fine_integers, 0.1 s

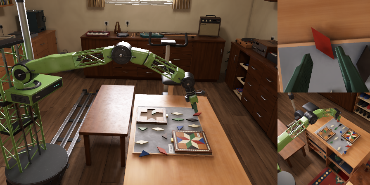R 1210 276 47, 30 14 -94, 42 -91 0, 42. Base. Camera 1243 -1199 831, -27 87 -42, 95 30 2
120981,27588,4651,-29545,-6553,-5002,4211,0,0,0

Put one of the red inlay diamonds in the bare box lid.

121614,27776,4444,-29571,-6298,-5206,4211,2,11,1
